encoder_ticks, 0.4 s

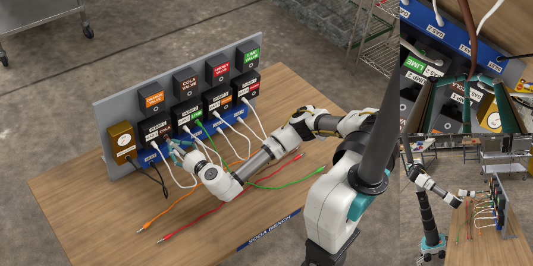R joints 50 23 -99 88 -26 -84 22, 693 -59 170, 95 -21 -25, 22 98 0, 2, tips 0 -8 199, 5 5 199, -5 5 198. Torso joints 469. Base. Camera -215 737 1492, 47 -50 -73, -73 -68 -1
2622,2310,916,3054,1754,1093,2300,2,0,-8,199,5,5,199,-5,5,198,469,0,0,2048

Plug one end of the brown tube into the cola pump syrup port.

2681,2307,839,3060,1805,1073,2351,29,0,14,190,-21,-12,185,19,-11,185,469,0,0,2048
